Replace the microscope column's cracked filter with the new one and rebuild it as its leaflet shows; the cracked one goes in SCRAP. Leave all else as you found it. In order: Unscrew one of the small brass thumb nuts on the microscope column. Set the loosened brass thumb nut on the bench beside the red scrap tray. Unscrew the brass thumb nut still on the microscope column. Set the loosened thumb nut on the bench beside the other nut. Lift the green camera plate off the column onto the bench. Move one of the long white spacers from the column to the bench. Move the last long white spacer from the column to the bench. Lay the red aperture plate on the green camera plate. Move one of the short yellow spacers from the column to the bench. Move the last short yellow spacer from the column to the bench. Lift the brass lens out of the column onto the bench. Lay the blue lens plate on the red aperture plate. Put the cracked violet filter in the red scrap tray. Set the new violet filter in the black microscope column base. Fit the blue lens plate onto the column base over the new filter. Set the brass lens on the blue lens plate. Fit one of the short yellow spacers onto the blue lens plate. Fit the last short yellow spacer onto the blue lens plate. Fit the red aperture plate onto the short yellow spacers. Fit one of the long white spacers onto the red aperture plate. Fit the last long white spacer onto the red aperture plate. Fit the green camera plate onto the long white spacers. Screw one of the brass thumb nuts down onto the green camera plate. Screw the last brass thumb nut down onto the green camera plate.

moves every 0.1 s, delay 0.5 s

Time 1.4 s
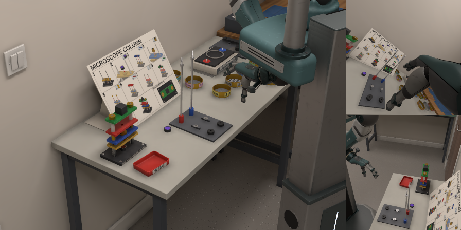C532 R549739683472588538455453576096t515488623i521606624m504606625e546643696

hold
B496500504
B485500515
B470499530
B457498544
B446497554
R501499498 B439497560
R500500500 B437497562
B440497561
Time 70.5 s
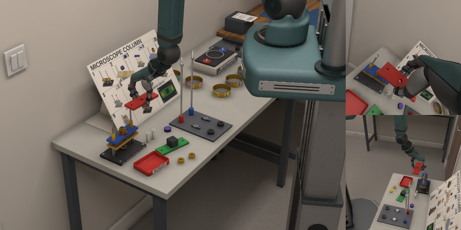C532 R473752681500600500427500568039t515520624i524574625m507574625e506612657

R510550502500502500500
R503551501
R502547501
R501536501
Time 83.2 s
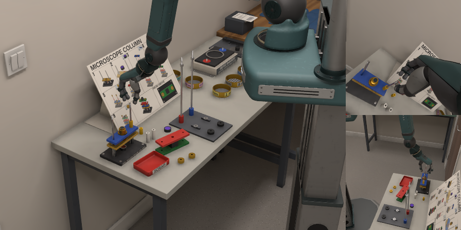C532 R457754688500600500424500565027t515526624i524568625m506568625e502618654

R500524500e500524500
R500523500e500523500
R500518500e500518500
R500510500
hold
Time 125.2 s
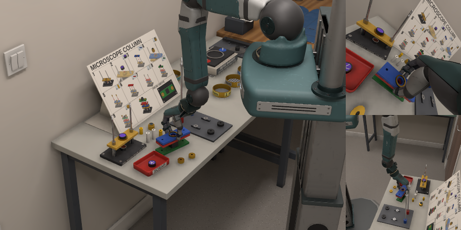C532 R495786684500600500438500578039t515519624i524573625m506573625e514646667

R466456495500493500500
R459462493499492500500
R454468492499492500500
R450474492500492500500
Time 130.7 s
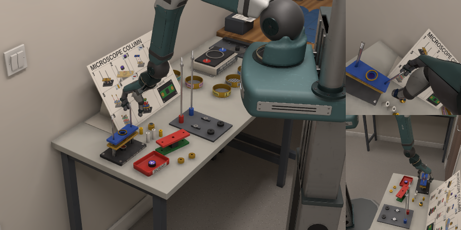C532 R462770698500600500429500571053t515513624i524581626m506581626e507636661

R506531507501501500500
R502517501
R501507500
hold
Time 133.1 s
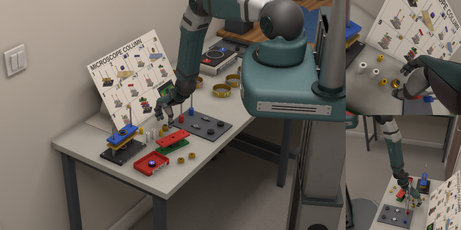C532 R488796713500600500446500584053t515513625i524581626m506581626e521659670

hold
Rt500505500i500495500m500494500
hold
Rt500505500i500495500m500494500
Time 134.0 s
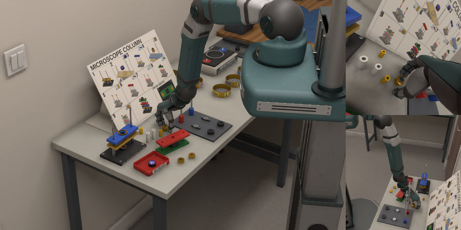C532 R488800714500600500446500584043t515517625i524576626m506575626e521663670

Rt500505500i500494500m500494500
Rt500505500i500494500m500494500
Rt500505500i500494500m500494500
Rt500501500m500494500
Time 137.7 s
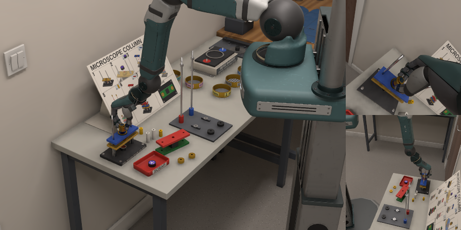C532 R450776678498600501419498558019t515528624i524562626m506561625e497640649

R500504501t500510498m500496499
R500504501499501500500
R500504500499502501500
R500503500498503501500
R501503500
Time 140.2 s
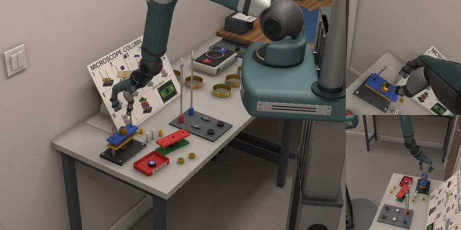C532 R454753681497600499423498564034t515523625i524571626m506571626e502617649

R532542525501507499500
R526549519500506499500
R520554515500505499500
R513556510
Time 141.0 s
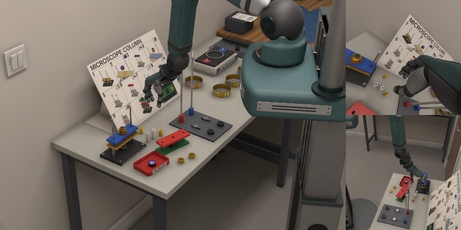C532 R481770701500600499438501579034t515523625i524571626m506571626e514634666

R500507500
hold
hold
hold
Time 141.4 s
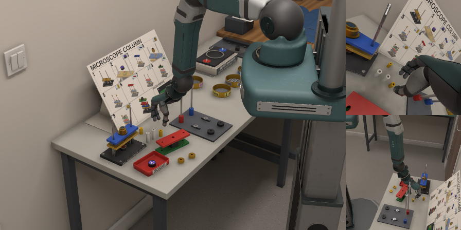C532 R484792703500600500440500580034t515523625i524571626m506571626e515653668

R500505500
R500511501
R500514501
R500512501
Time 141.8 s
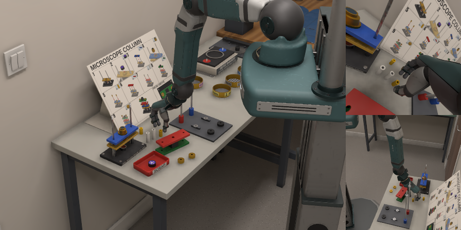C532 R484794703500600500440500580034t515523625i524571626m506571626e515655667

R501508500
hold
hold
hold
Rt500506500i500494500m500494500
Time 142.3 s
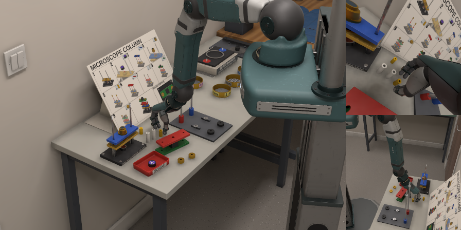C532 R484798704500600500440500580034t515523625i524571626m506571626e516660667

hold
Rt500506500i500494500m500494500
Rt500505500i500494500m500494500
Rt500505500i500494500m500494500
Rt500505500i500494500m500494500
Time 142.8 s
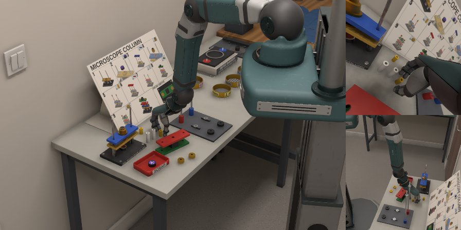C532 R484799704500600500440500580031t515524625i524570626m506570626e516661667

Rt500505500i500494500m500494500
Rt500505500i500494500m500494500
Rt500506500i500493500m500494500
Rt500500499i499499499m500494499
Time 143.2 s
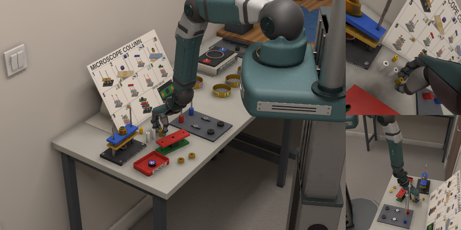C532 R484799704500600500440500580016t515531625i524562626m506562626e516661667

Rt500505498i499497498m500498498
Rt501510497i498496498m500498498
Rt501511497
hold
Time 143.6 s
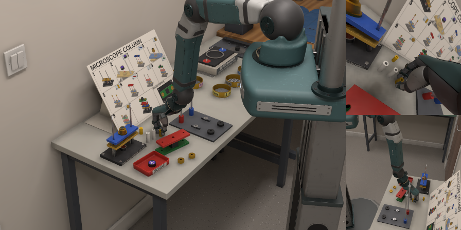C532 R484799704500600500440500580006t515535625i525556627m506555626e516661667

R499493500t501508498i499494498m500497498
R499482500
R497467499500499500500
R493454496500498500500
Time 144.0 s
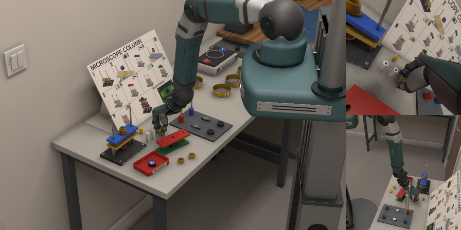C532 R484799704500600500440500580005t515536624i524557626m506555626e516661667

R487447492500497500500
R482446489500496500500t501510497m500496499
R478448486500495500500t501511496i498493497m500496498
R474449484500494500500m500495498
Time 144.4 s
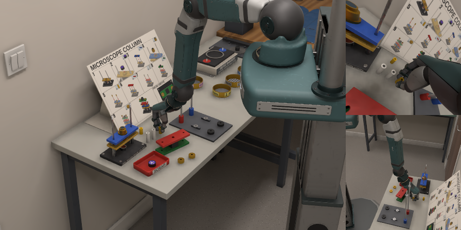C532 R484792704500600500440500580005t515536625i524556626m506555625e515654667

R471452481500493500500i498493498
R468454480500492500500
R467460479500492500500
R468468480500493501500
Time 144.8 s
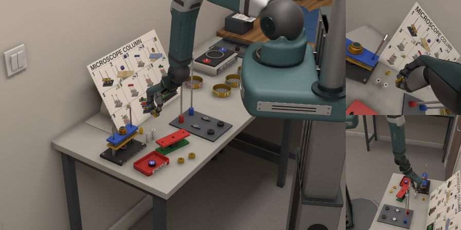C532 R476768699499600501435499576004t515536624i524556626m507555625e512632664

R475482484500494501500t501507498i499495498m499497499
R485500490
R493510495
R497508498
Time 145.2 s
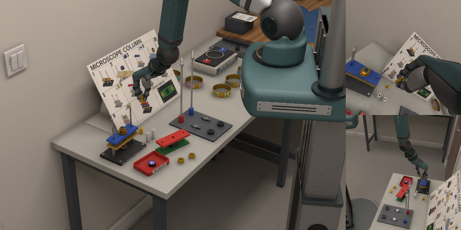C532 R465752692499600501428499569004t515536624i524556626m507555625e508616655

hold
hold
R500500500
hold
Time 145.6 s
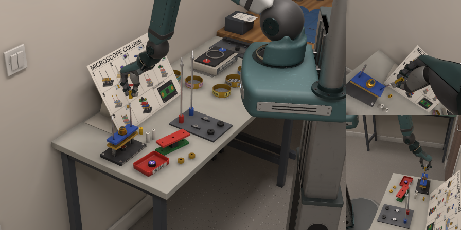C532 R458749688498600501424498565004t515536624i525556626m506555626e506614652

hold
R500505500
R500510500
R500510500
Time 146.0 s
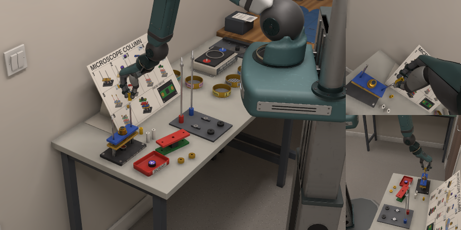C532 R457750687498600501424498565004t515536624i525556626m506555626e505615652

R500508501501500501500
R501511500
R501517499501500501500
R500527500
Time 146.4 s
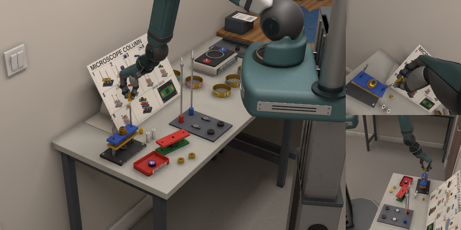C532 R457752687498600501424498565004t515536624i525556626m506555626e505617652

R500537500
R500542500
R500540500
R500531500t502509497i498494498m500496498
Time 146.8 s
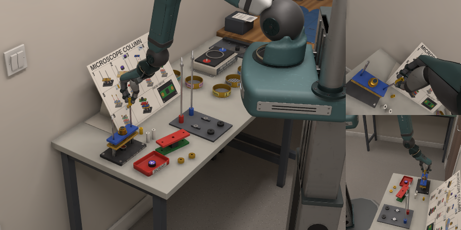C532 R457757688497600502424496565004t515536624i525556626m506555626e504621653

R500521500t502510497i498493498m500495498
R500510500t501509498i498494498m500496498
Rt501507498m500497499
R501500500
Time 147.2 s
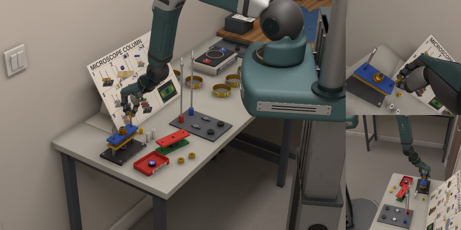C532 R457773688497600502424496565004t515536624i525556626m506555626e502636655

Ri499495498
R500500500
hold
Rt501504499i499497499m500499499
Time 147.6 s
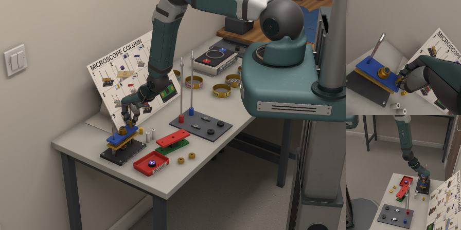C532 R457778688497600502424496565004t515536625i524556626m506555625e501642655

R500499500t500500501i499500500m500499500
R500498500t500498500i500502500m500502500
R500498500t500496500i500504500m500504500
R500492500t500490499i500511499m500513499
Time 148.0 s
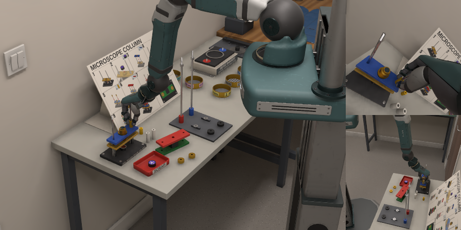C532 R457778688497600502424496565005t515536624i524556626m506555626e501642655

R500481500t500490499i500512499m500513499
R500466500t500494500i500508500m500509500
R500452500t500499500i500502500m500503500
R501447500
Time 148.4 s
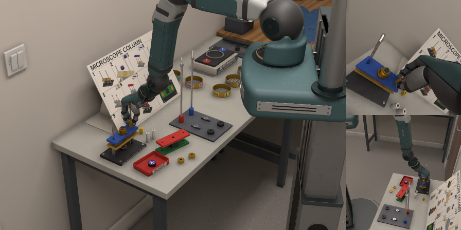C532 R457778688497600502424496565009t515533625i524558626m506557626e501641655

R501451501m500499500
R502470506500501499500
R505495513499503499500
R507521520499504499500
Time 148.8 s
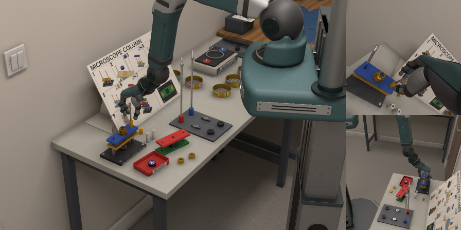C532 R457762688497600503424496565028t515525624i524568625m506569625e502629654

R509540524499505499500
R510549526499505499500
R511552526499505499500
R510553525500505499500
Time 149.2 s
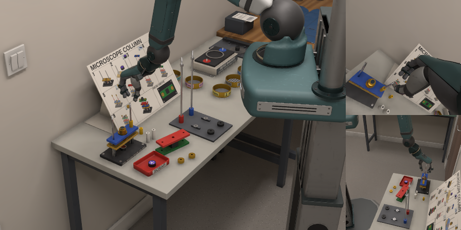C532 R458752690497600502425496566027t515526624i524568625m506568625e506618653

R510554523500504499500
R508549518500503500500
R504539510500502500500
R502525504
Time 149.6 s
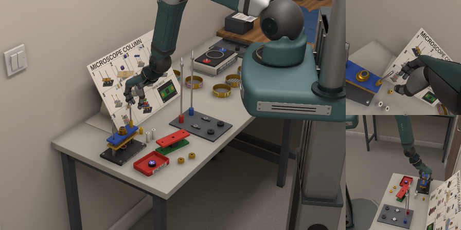C532 R462770700499600501430499572027t515526624i524568625m506568625e507635660

R501512501
hold
hold
hold
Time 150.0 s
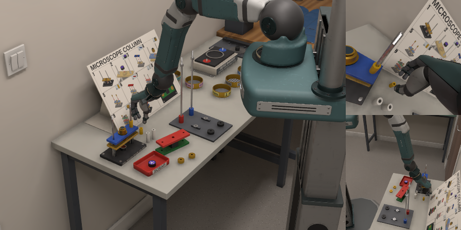C532 R465790707500600500434501575027t515526624i524568625m506568625e510656663

R499506501
R499511502
R499514501
R500513501
R500509500
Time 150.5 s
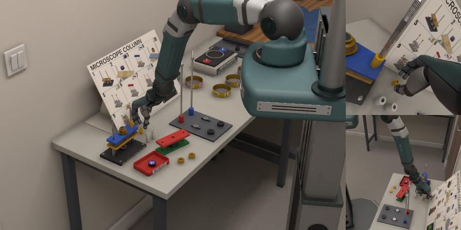C532 R465793707500600500434500575027t515526624i524568625m506568625e510660662

hold
hold
hold
Rt500505500i500495500m500496500
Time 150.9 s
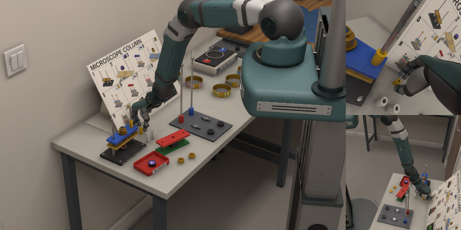C532 R465798708500600500434500575027t515526624i524568625m506568625e511666661

hold
Rt500505500i500495500m500496500
Rt500504500i500495500m500496500
Rt500504500i500495500m500496500
Rt500504500i500495500m500496500
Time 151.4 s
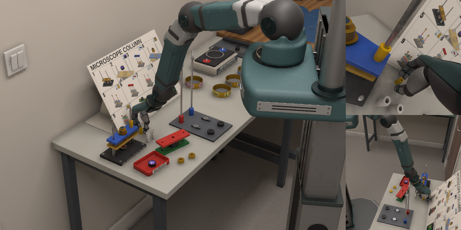C532 R465799708500600500434500575025t515527624i524567625m506567625e512667661

Rt500505500i500495500m500495500
Rt500505500i500495500
Rt500500499i500499500m500495500
Rt500499499m500495500
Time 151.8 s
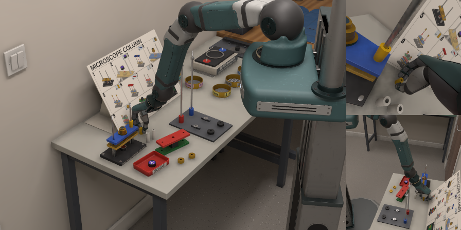C532 R465799708500600500434500575013t515532624i524560625m506561625e512667661

Rt500505499i499497499m500499500
Rt501510498i499495499m500500499
Rt501511497m500500498
Rt501509497i499495498m500498498
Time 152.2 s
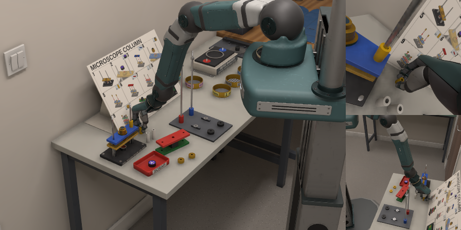C532 R465799708500600500434500575007t515535625i524557626m506557625e512667661

R500494500t501508498i499494498m500496498
R500483500
R500468499
R499454498
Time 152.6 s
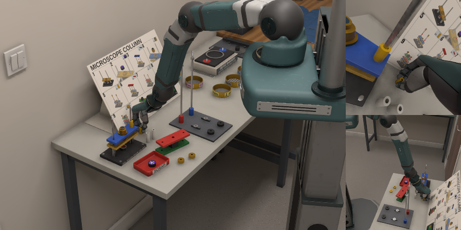C532 R465799708500600500434500575005t515537624i524556626m506557625e512667661

R497445496500499500500t501509497
R496443493500498500500t502510497i498494498
R495444489500498500500t502511496m500496498
R492445485500497500500i498493497
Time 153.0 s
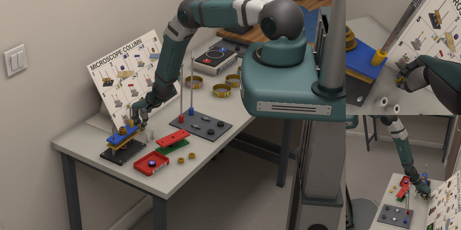C532 R465793708500600500434500575005t515537625i525556626m506557625e510659662

R489448480500496499500
R486451474499494499500
R482457467500493500500
R478464461500492500500
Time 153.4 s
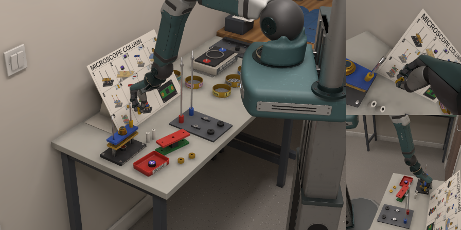C532 R464770705499600501432499574004t515537624i524556626m506557625e509636662

R476475455500490500500
R473485451500489500500
R474495451500489501500
R475504455500490501500
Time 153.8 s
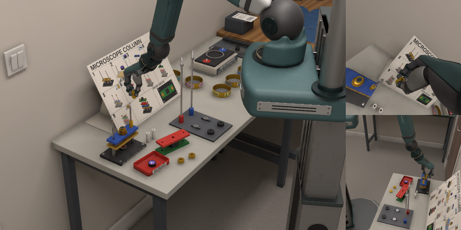C532 R458750695499600501427499568004t515537624i525556626m507557625e507616655

R481513466500493500500
R489520480499496500500
R495519491
R498511496
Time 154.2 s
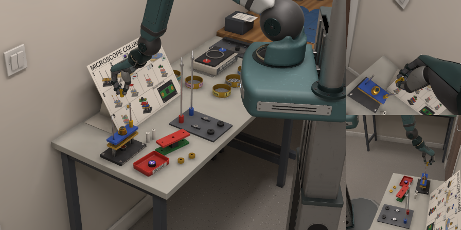C532 R447743675498600502417498555004t515537624i525556625m507557625e502609644

hold
hold
hold
hold
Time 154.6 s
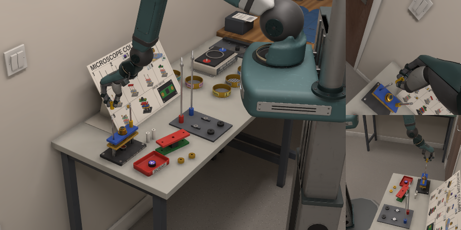C532 R443750667498600501414498551004t515537624i525556625m507557625e497614640

R500504500
R501509500
R501510500501500501500
R501508500501501502500
R501511500500501503500
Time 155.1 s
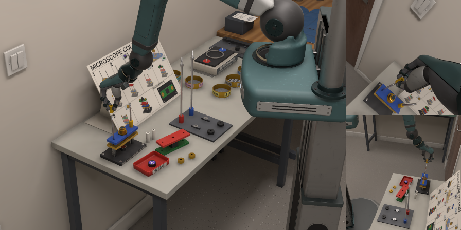C532 R443750667498600501414498551004t515537624i525556625m507557625e497615640

R501517500500502502500
R500527500500501502500t503510497
R500537500
R500542500
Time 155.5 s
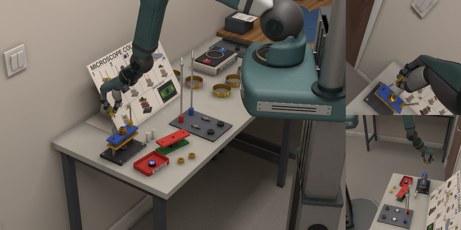C532 R443753667497600501414497551004t515537624i525556625m507557625e496618641

R500540500
R500531500
R501521500
R501510500
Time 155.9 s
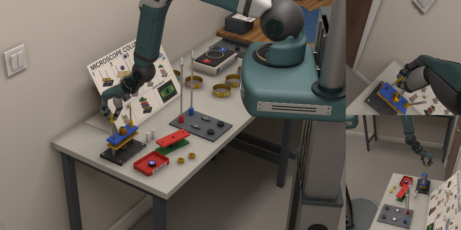C532 R443766667495600501415495552004t516537624i525556626m507556625e494628642

hold
hold
Rt502508498i498494498m499497499
Rt501503499i499498499m500499499
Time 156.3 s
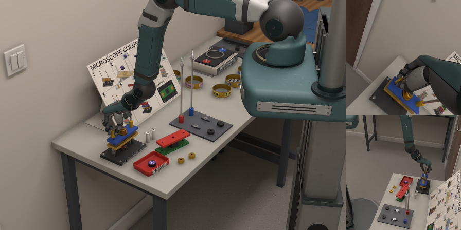C532 R443777667495600501415495552004t516537624i525556626m507556625e493641643

R500499500t500499500i500501500m500501500
R500496500t500497500i500503500m501504500
R500486499t500495500i500505500m500505500
R500474499t500483499i501518499m500518500
R500459500t500476500i500526499m500525500
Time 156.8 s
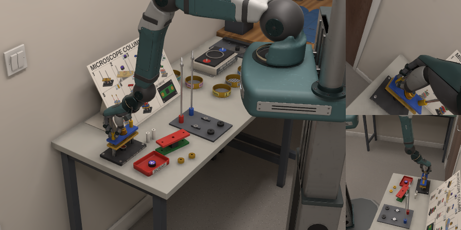C532 R443778667495600501415495552005t516536624i524556626m506556625e493642643

R501448501t500480500i499520500m500519501
R503443501t500489500
R507446503500501499500
R521461507499503499500
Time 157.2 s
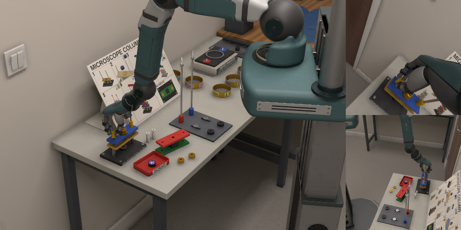C532 R443771667494600502415494552028t516526624i525568625m507569625e493637642

R536479512499506499500
R547499516499508498500
R551513518499509498500
R551522518499509498500
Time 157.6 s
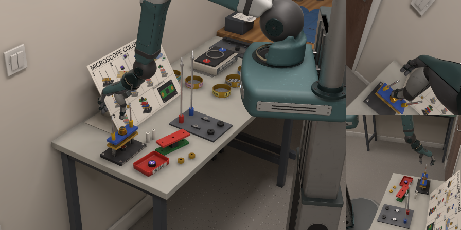C532 R444751667494600502415494553057t515511624i524583626m507583626e497616641

R550526518500509498500
R549529518500510498500
R547533516499510499500
R543538515499509499500
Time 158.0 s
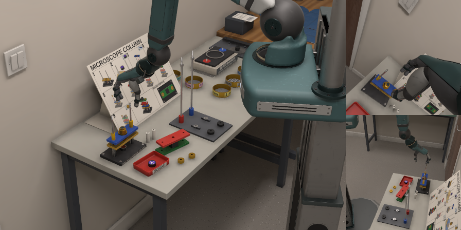C532 R462748673496600501421496561058t515510624i524583626m507583626e504610646

R538543514500508499500
R530549511500506499500
R522551508500505499500
R512544505
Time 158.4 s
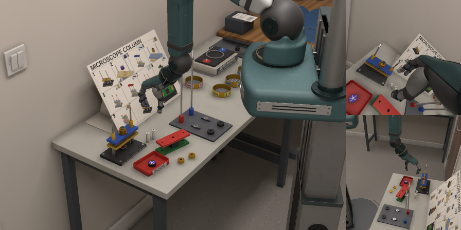C532 R481759679498600501430498572058t515510624i524583626m507583626e509619657

R505533502
R502518501
hold
hold
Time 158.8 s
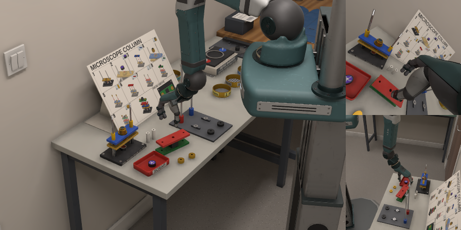C532 R494779683500600500437500578058t515510624i524583626m507583626e513638666

R500500500
hold
hold
R501504499
